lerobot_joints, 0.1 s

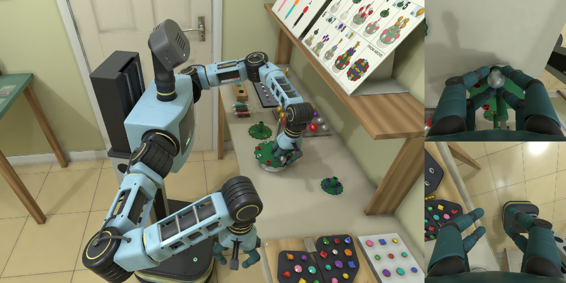R joints 135 96 -108 118 -81 116 24, 335 -422 939, 0 0 -100, -100 -1 0, 36, tips 19 -26 131, 19 26 131, -19 26 131, -19 -26 131. L joints 106 13 -101 81 -72 91 -97, 469 23 863, -8 8 -99, -95 -30 5, 18, tips 19 17 131, 19 -17 131, -19 -3 128, -19 6 129. Torso joints 545. Base. Camera 340 -765 1601, -13 74 -65, 99 17 0
{"right_j1.pos": 135.1, "right_j2.pos": 95.9, "right_j3.pos": -108.3, "right_j4.pos": 118.3, "right_j5.pos": -80.8, "right_j6.pos": 115.5, "right_j7.pos": 24.4, "right_grip.pos": 32, "right_thumb_x.pos": 18.6, "right_thumb_y.pos": -25.8, "right_thumb_z.pos": 130.9, "right_index_x.pos": 18.6, "right_index_y.pos": 26.2, "right_index_z.pos": 131.0, "right_middle_x.pos": -18.6, "right_middle_y.pos": 25.8, "right_middle_z.pos": 130.9, "right_ring_x.pos": -18.6, "right_ring_y.pos": -25.8, "right_ring_z.pos": 130.8, "left_j1.pos": 105.6, "left_j2.pos": 13.5, "left_j3.pos": -101.2, "left_j4.pos": 81.4, "left_j5.pos": -71.8, "left_j6.pos": 90.8, "left_j7.pos": -96.8, "left_grip.pos": 16, "left_thumb_x.pos": 18.5, "left_thumb_y.pos": 17.4, "left_thumb_z.pos": 131.2, "left_index_x.pos": 18.6, "left_index_y.pos": -16.9, "left_index_z.pos": 131.1, "left_middle_x.pos": -18.6, "left_middle_y.pos": -3.2, "left_middle_z.pos": 127.6, "left_ring_x.pos": -18.6, "left_ring_y.pos": 6.3, "left_ring_z.pos": 129.0, "t1.pos": 545.4, "forward.pos": 0.0, "left.pos": 0.0, "turn_left.pos": 0.0}

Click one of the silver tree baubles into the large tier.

{"right_j1.pos": 135.1, "right_j2.pos": 95.9, "right_j3.pos": -108.4, "right_j4.pos": 118.3, "right_j5.pos": -80.8, "right_j6.pos": 115.5, "right_j7.pos": 24.3, "right_grip.pos": 32, "right_thumb_x.pos": 18.6, "right_thumb_y.pos": -25.7, "right_thumb_z.pos": 130.9, "right_index_x.pos": 18.6, "right_index_y.pos": 26.0, "right_index_z.pos": 131.0, "right_middle_x.pos": -18.6, "right_middle_y.pos": 25.5, "right_middle_z.pos": 131.1, "right_ring_x.pos": -18.6, "right_ring_y.pos": -25.7, "right_ring_z.pos": 130.9, "left_j1.pos": 105.5, "left_j2.pos": 13.3, "left_j3.pos": -101.2, "left_j4.pos": 81.2, "left_j5.pos": -71.8, "left_j6.pos": 90.7, "left_j7.pos": -96.7, "left_grip.pos": 15, "left_thumb_x.pos": 18.5, "left_thumb_y.pos": 16.7, "left_thumb_z.pos": 131.2, "left_index_x.pos": 18.6, "left_index_y.pos": -16.8, "left_index_z.pos": 131.2, "left_middle_x.pos": -18.6, "left_middle_y.pos": -18.2, "left_middle_z.pos": 130.6, "left_ring_x.pos": -18.6, "left_ring_y.pos": 18.3, "left_ring_z.pos": 131.0, "t1.pos": 545.4, "forward.pos": 0.0, "left.pos": 0.1, "turn_left.pos": 0.0}
